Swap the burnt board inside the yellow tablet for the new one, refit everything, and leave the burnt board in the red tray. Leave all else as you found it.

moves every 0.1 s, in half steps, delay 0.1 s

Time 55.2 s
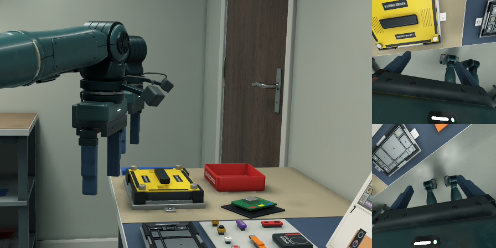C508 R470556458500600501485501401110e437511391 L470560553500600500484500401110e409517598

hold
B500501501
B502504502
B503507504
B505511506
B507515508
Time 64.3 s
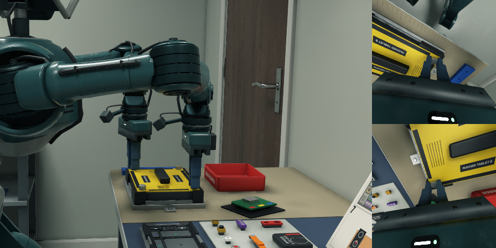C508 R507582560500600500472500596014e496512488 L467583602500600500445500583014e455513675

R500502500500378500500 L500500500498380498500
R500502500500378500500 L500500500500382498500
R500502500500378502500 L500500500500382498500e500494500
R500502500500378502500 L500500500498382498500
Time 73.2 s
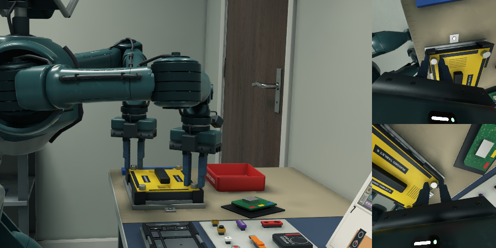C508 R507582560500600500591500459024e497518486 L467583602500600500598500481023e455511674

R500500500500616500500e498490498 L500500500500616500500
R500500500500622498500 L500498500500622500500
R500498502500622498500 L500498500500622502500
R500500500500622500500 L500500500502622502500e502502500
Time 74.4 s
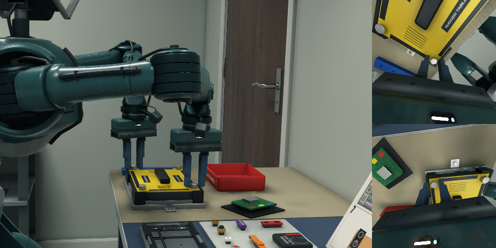C508 R507582560500600500402500478024e497515487 L467583602500600500410500457023e455513675

R500500500500622498500 L500500500502622500500
R500502500500622500500 L500500500500622500500e500504498
R500500500500622500500 L500500500500622502500
R500500500498620498500e500488506 L500500500500622502500
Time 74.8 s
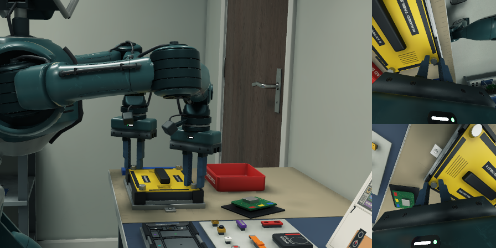C508 R507582560500600500421500561024e497513487 L467583602500600500409500541023e455513675

R500500500498622498500 L500500500500622500500
R500498500500622500500 L500500500500622500500e500498498
R500500500500622500500 L500500500502622500500
R500500500500622498500e498486502 L500500500502622500500
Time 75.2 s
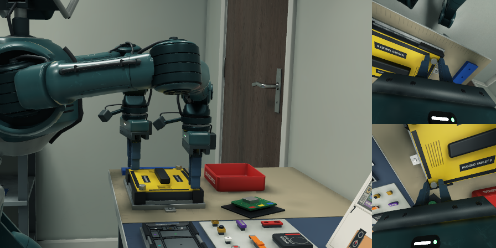C508 R507582560500600500496500600024e496511488 L467583602500600500473500596023e455513675

R500500500500622498500 L500500500500622502500
R500500500500622498500 L500500500500622502500e500502498
R500500500500622500500 L500500500500620502500
R500500500500612500485 L500500500500612500485
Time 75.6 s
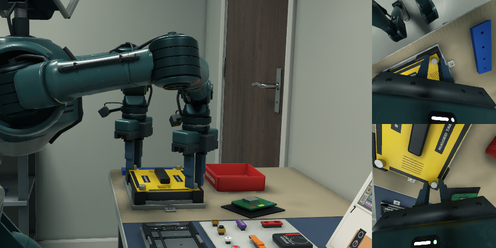C508 R507582560500600500574500567024e496509488 L467583602500600500557500582023e455514675

R500500500500572500500 L500500502500574500500
R500500500500528500500
R500500500500506500500 L500500500
hold
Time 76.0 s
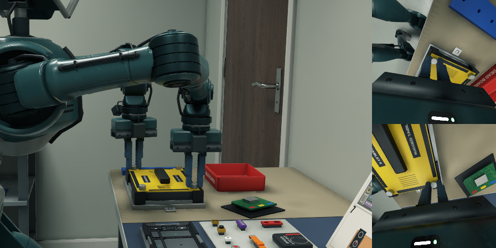C508 R507582560500600500598500519015e496508488 L467583602500600500591500541015e455515675

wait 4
R500502500
hold
hold
R500502500500450500500e500498500 L500500500500452500500e500492498
R500502500500402500500 L500500500500404500500
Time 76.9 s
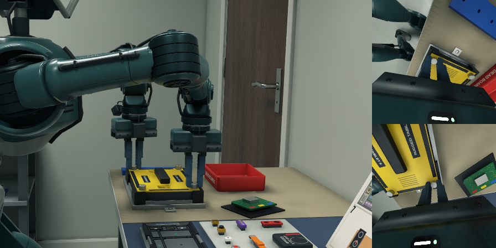C508 R507582560500600500598500519015e496508488 L467583602500600500591500541014e455514675

R500502500500380502500 L500500500500380500500
R500502500500380502500 L500500500500380498500e500496500
R500502500500378502500 L500500500500378498500
R500502500500378502500 L500500500500378498500
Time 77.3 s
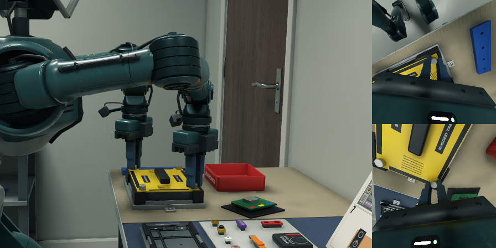C508 R507582560500600500557500582015e496509488 L467583602500600500537500593014e455514675

R500502500500378502500e500506498 L500500500500378498500e502498500
R500502500500378502500 L500500500500380498500
R500502500500378500500 L500500500498378498500e498494500
R500502500500380502500 L500500500498378498500
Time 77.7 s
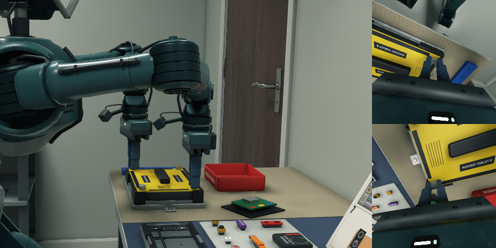C508 R507582560500600500474500596015e496511488 L467583602500600500453500588014e455513675

R500502500500380502500 L500500500500378498500
R500502500500378502500 L500500500500378498500e502496496
R500502500502378502500 L500500500498378498500
R500502500502378502500 L500500500498378498500
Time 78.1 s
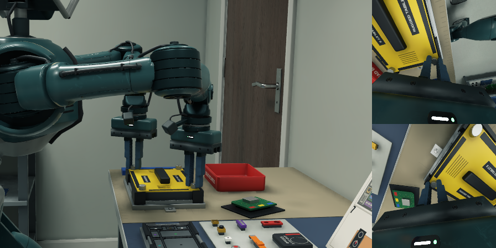C508 R507582560500600499409500542015e497513487 L467583602500600500402500520014e455513675

R500502500500378502500e500504498 L500500500498378498500e498496500
R500502500500378502500 L500500500500378500500
R500502500500378502500 L500500500500380498500
R500502500500378502500 L500500500500380498500e500496500
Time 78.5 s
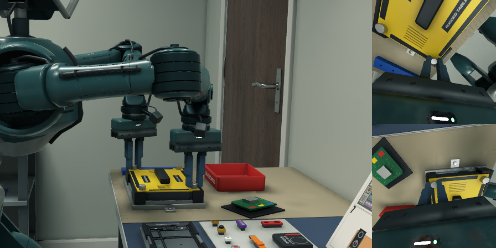C508 R507582560500600500410500457015e497515487 L467583602500600500422500437014e455512675

R500502500500378502500 L500500500498378498500
R500502500500378502500e500502498 L500500500498378498500
R500502500500378502500 L500500500500378498500
R500502500500378502500 L500500500500378500500e500490500
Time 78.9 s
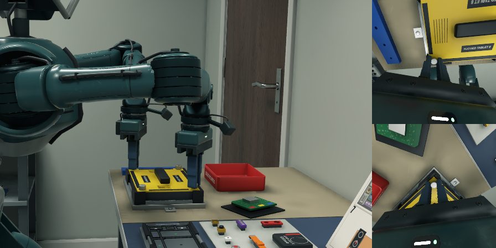C508 R507582560500600500475500403015e497516487 L467583602500600500498500400014e455512675

R500502500500380502500 L500500500498378500500
R500502500500380502500 L500500500498378498500
R500502500500378502500 L500500500500378498500
R500502500500386502510e500502500 L500500500500386498510e500492500
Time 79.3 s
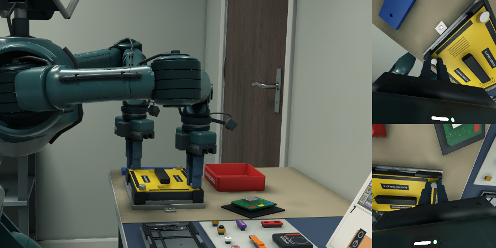C508 R507582560500600500558500419015e497517487 L467583602500600500575500434014e455511675

R500502500500426500508 L500500500500428498508
L500500500500472500500
R500498500
R502498500500508500500 L500500500500508500500
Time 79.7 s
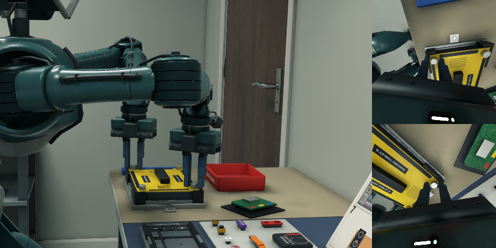C508 R507582560500600499592499461023e497518487 L467583602500600500599500483022e455510674

R500498500500548500500 L500500500500548500500
R500500500500594500500 L500500500500592500500
R500500500500618500500 L500500500500616500500
R500500500500622500500e500492500 L500500500500622502500e500500498
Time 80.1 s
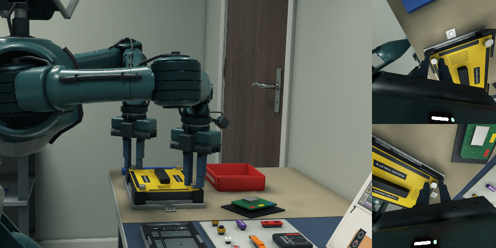C508 R507582560500600499574499433023e497518487 L467583602500600500588500452022e455511674

R500500500500620498500 L500500500502622502500
R500500500500620498500 L500500500502622502500
R500502500500622498500 L500500500500622502500
R500500500500622500500e500492500 L500500500500622502500e498500502
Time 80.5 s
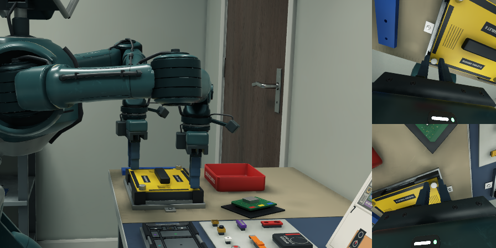C508 R507582560500600500497500400023e497516487 L467583602500600500519500402022e455511674

R500500500500622500500 L500500500500622500500
R500500500500622498500 L500500500500622500500
R500500500500622498500 L500500500502622502500e502502500
R500500500500622498500 L500500500502622502500
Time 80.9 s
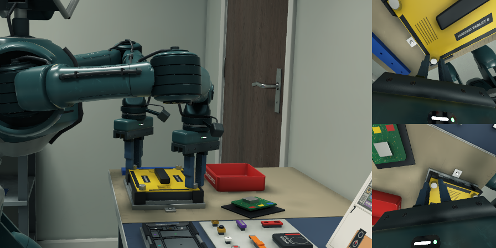C508 R507582560500600500421500439023e497515487 L467583602500600500437500422022e455512675

R500500500500622500500e500490504 L500500500500620500500
R500500500500620500500 L500500500500620500500
R500500500500622498500 L500500500500622500500e500500498
R500500500500622498500 L500500500502622502500
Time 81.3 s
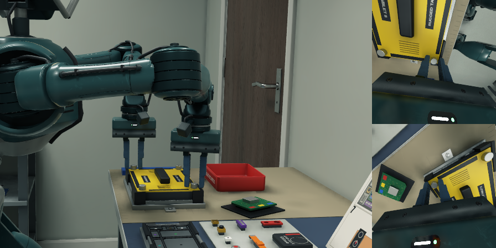C508 R507582560500600500402500522023e497514487 L467583602500600500400500498022e455513675

R500500500500622500500e500490506 L500500500502622502500
R500500500500622500500 L500500500500622502500
R500500500500622498500 L500500500500622500500e498500504
R500500500500620498500 L500500500500622500500
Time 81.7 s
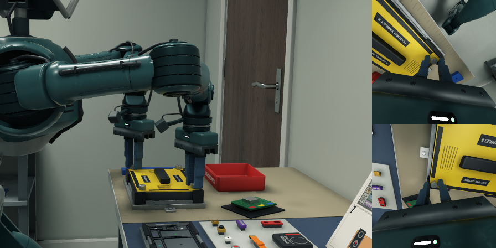C508 R507582560500600500454500589023e496512487 L467583602500600500435500576022e455513675

R500500500500620500500 L500500500500622500500
R500500500500622500500e500486506 L502500500500620502500e498500502
R500500500500622500500 L500500500502620502500
R500500500500622500500 L500500500502622500500
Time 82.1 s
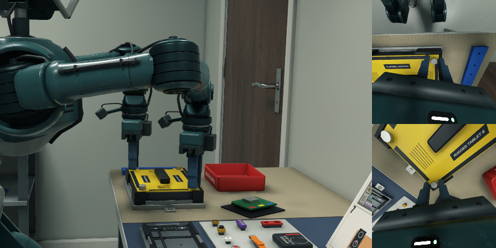C508 R507582560500600500539500592023e496510488 L467583602500600500516501599022e455514675

R500500500500622500500 L500500500500622500500e498500502
R500500500498614500485 L500500502500614502486
R500500500498572500500 L500500500500574500500
R500500500500528500500
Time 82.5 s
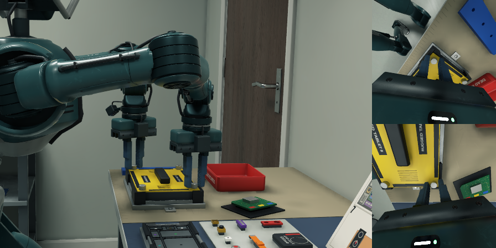C508 R507582560500600500595500531019e496508488 L467583602500600500585500552018e455514675

L500500500500504500500
hold
hold
R500500500500452500500e500498500 L500500500500452500500
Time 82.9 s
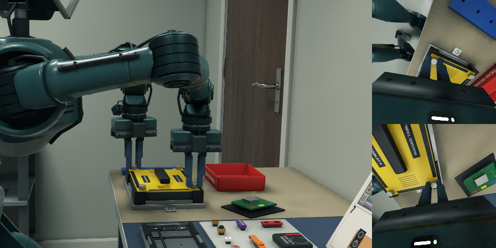C508 R507582560500600500598500519015e496508489 L467583602500600500591500541014e455514675

R500500500500404500500 L500500500500402500500
R500500500500380500500 L500500500500380498500
R500500500500378500500 L500500500500380498500e500494500
R500500500500378502500 L500500500500378498500
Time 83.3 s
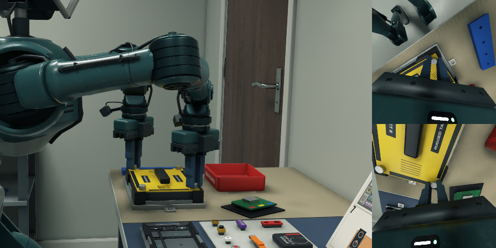C508 R507582560500600500566500575015e496509488 L467583602500600500547500588014e455514675

R500500500500378502500 L500500500500378498500
R500500500500378502500e500506498 L502500500500378498500e502496498
R500500500500378502500 L502500500500378498500
R500500500500378502500 L500500500500378498500
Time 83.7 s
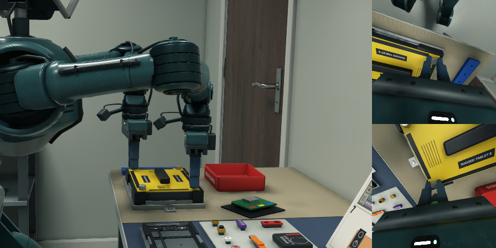C508 R507582560500600500484500599015e496511488 L467583602499600500462500593014e455513675

R500500500500378502500 L500500500498378498500e498496500
R500500500500380502500 L500500500498378498500
R500500500500378502500 L500500500500378498500
R500500500500378502500e500504498 L500500500500380498500
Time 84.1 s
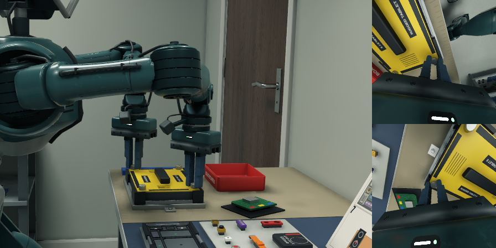C508 R507582560500600499414500552015e497513487 L467583602500600500405500530014e455512675

R500500500502378502500 L500500500500380498500e500494500
R500500500502380502500 L500500500498378498500
R500500500500378502500 L500500500500378498500
R500500500500378502500 L500500500500378498500e500494500
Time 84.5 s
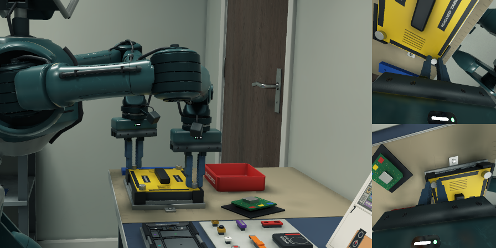C508 R507582560500600500405500467015e497514487 L467583602500600500416500446014e455512675

R500500500500378502500 L500500500498378498500
R500500500500378502500e500502498 L498500500498378498500
R500500500500378502500 L498500500498378500500
R500500500500378502500 L498500500500378500500e502494496
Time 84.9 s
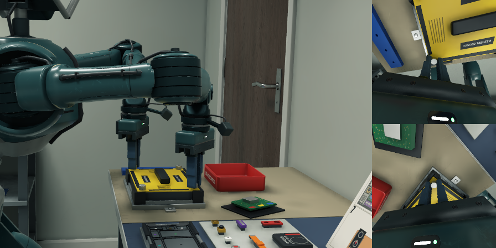C508 R507582560500600500465500406015e497516487 L467583602500600500487500401014e455511675

R500500500500380502500 L500500500500378500500
R500500500500380500500 L500500500498378498500
R500500500500378500500 L500500500498378498500e498496500
R500500500500378502500 L500500500498380498500
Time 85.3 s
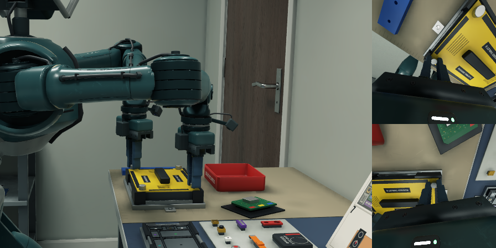C508 R507582560500600500549500413015e497517486 L467583602500600500568500427014e455511675

R500500500500386502510e500500500 L500500500498386498510
R500500500500426500509 L500500500500426500508
R500500500500470500500 L500500500500472500500
hold
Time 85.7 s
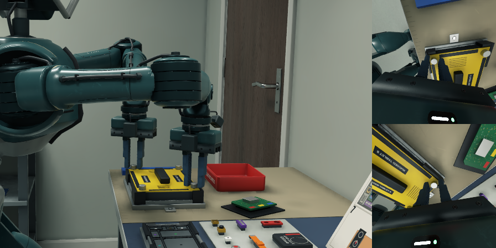C508 R507582560500600500592500461024e497518486 L467583602499600500599501483022e455510674

R500500500500510500500 L500500500500508498500
R500500500500550500500 L500500500500548500500
R500500500500594500500 L500500500500594502500e500498498
R500500500500616500500 L500500500500616502500
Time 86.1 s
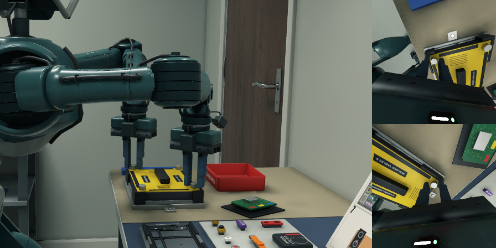C508 R507582560500600500581500441024e497518486 L467583602500600500592500461022e455511674

R500500500500620498500 L500500500500620500500
R500500500500622498500e500490504 L500500500500622500500
R500500500500622500500 L500500500502622502500
R500498500500622500500 L500500500502622502500e502500498
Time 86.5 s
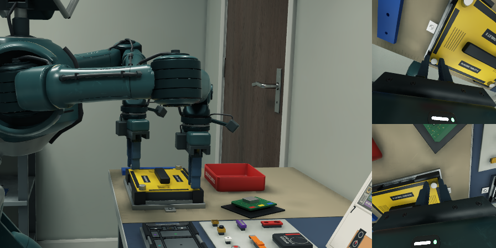C508 R507582560500600500507500400024e497517487 L467583602500600500530500405022e455511675

R500500500500622500500 L500500500500622502500
R500500500500622498500 L500500500500622500500
R500500500500622498500e500490502 L500500500500622500500e500502496
R500500500500622498500 L500500500502622500500
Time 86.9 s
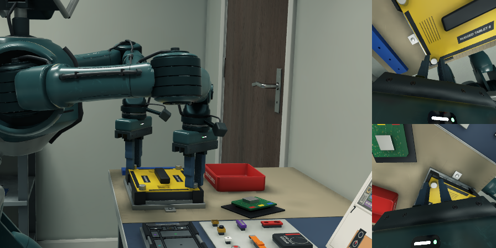C508 R507582560500600500428500431024e497516487 L467583602500600500446500416022e455512675

R500500500500620500500 L500500500502622502500
R500502500500620500500 L500500500502622502500e500498502
R500500500500622500500e500492504 L500500500500622502500
R500498500500622498500 L500500500500622500500
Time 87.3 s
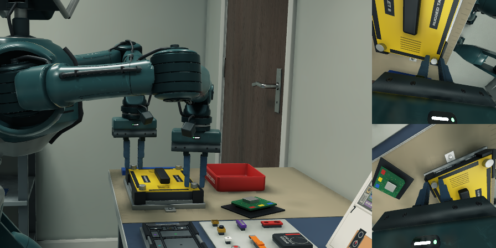C508 R507582560500600500401500511024e497514487 L467583602500600500401500488022e455512675

R500498500500622498500 L500500500500620500500
R500502500500622498500e498490500 L500500500502620500500
R500500500500622500500 L500500500502622502500
R500500500500620500500 L500500500500622502500e500500498
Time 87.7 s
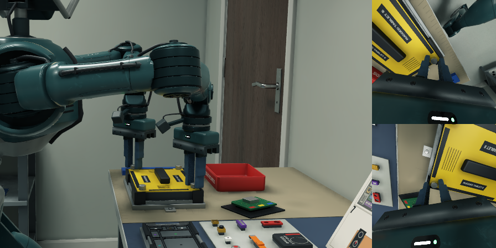C508 R507582560500600500445500583024e496512487 L467583602500600500427500568022e455513675

R500500500500622500500 L500500500500622502500
R500500500500622498500 L500500500500622500500
R500500500498622500500e500486504 L500500500500622500500e498502500
R500500500500620500500 L500500500500620500500
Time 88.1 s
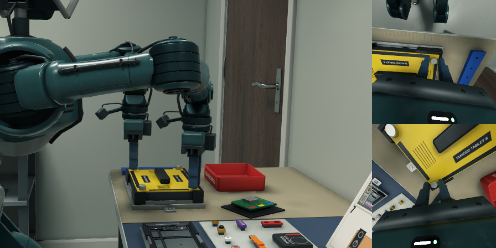C508 R507582560500600500529500596024e496511487 L467583602500600500506500600022e455514675

R500500500500622498500 L500500500502620502500
R500500500500622498500 L500500500502622502500e502500498
R500500500500614500485 L500500500500614500485
R500500500500572500500 L500500500500574500500
